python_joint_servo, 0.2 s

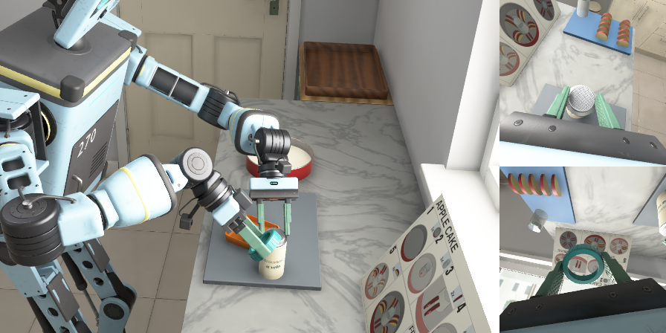R joints 106 58 -86 113 -131 71 -143, 587 -296 245, 72 -6 -69, -26 90 -35, 68. L joints 81 7 -63 72 -108 61 -21, 578 -104 139, 20 -66 -73, -96 -28 -1, 47. Torso joints 480. Camera 775 -1301 1045, -18 84 -52, 97 23 3
right.servo_j([1.844, 1.009, -1.507, 1.972, -2.282, 1.240, -2.490])
right.gripper.move(0.068)
left.servo_j([1.413, 0.123, -1.100, 1.249, -1.883, 1.065, -0.364])
left.gripper.move(0.047)
torso.move(0.480)

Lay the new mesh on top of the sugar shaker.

right.gripper.move(0.058)
left.servo_j([1.345, 0.165, -1.065, 1.301, -1.868, 0.968, -0.414])
left.gripper.move(0.043)
